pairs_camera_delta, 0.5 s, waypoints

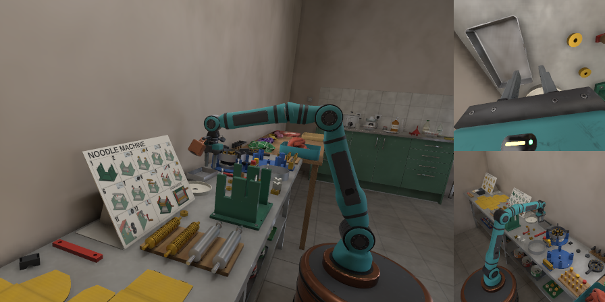R -87 75 1379, -8 97 21, 89 17 -41, 38. Base. Camera 455, 8 -97 -21

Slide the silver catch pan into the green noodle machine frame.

position x=-3 y=+14 z=+4 rotation rx=+0.2 ry=+0.0 rz=+0.1 | base forward=+0 left=+0 turn_left=+0.0
